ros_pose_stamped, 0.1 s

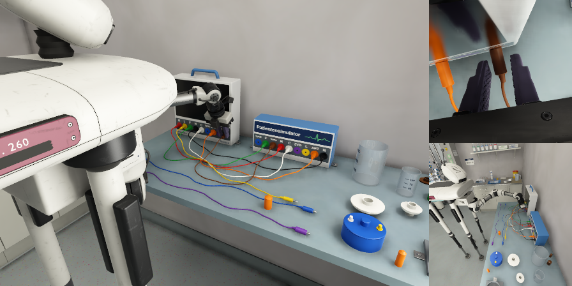R 867 74 64, 40 -1 -91, -3 -100 0, 24. Base. Camera -103 -472 535, 77 47 -42, 51 -86 -2
pose: {position: {x: 0.8673, y: 0.0740, z: 0.0644}, orientation: {x: 0.978, y: -0.015, z: 0.207, w: 0.003}}
gripper: {position: 0.0238}
base: {forward: 0.0000, left: 0.0000, turn_left: 0.000}

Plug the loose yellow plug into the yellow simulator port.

pose: {position: {x: 0.8466, y: 0.0559, z: 0.0804}, orientation: {x: 0.976, y: -0.070, z: 0.206, w: 0.014}}
base: {forward: 0.0002, left: 0.0000, turn_left: 0.000}
